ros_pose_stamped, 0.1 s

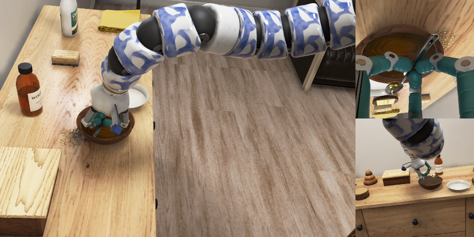R 603 203 75, 35 -2 -94, 82 48 30, 6, tips 0 -12 132, 8 6 131, -9 6 131. Camera 56 654 688, 44 -63 -64, -75 -65 13
pose: {position: {x: 0.6026, y: 0.2033, z: 0.0746}, orientation: {x: 0.503, y: 0.845, z: 0.082, w: 0.160}}
gripper: {position: 0.0057}
thumb: {thumb_x: 0.0000, thumb_y: -0.0123, thumb_z: 0.1317}
index: {index_x: 0.0079, index_y: 0.0059, index_z: 0.1314}
middle: {middle_x: -0.0085, middle_y: 0.0059, middle_z: 0.1314}

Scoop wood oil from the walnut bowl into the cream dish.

pose: {position: {x: 0.6381, y: 0.1437, z: 0.0766}, orientation: {x: 0.502, y: 0.846, z: 0.079, w: 0.162}}
gripper: {position: 0.0028}
thumb: {thumb_x: 0.0000, thumb_y: -0.0117, thumb_z: 0.1315}
index: {index_x: 0.0070, index_y: 0.0046, index_z: 0.1307}
middle: {middle_x: -0.0080, middle_y: 0.0045, middle_z: 0.1305}
